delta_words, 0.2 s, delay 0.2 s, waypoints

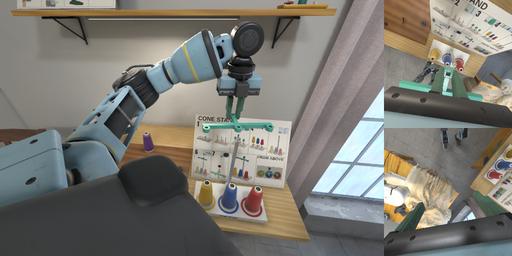R 381 139 2, 0 100 1, -61 0 80, 110. L 128 250 439, 0 100 1, 100 0 3, 17. Base. Head 53 34. Camera 637, 0 56 83, 100 0 0

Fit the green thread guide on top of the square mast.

R down 1 tipaway 0 L right 27 down 36 near 11 cw 10 close 17 B500500499
